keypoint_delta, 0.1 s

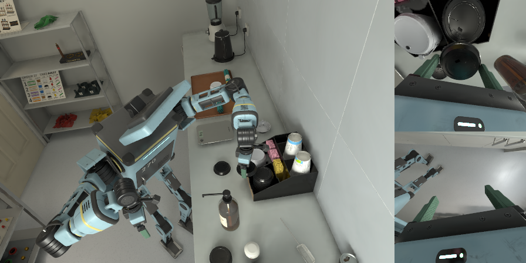R -345 918 488, 0 100 1, 33 1 -94, 110. L 82 1013 774, -1 100 -1, -33 -1 -94, 94. Base. Camera 1165, -10 69 72, 99 15 0

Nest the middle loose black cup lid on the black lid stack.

R500500500 L545488491526500499478500502 B500500500
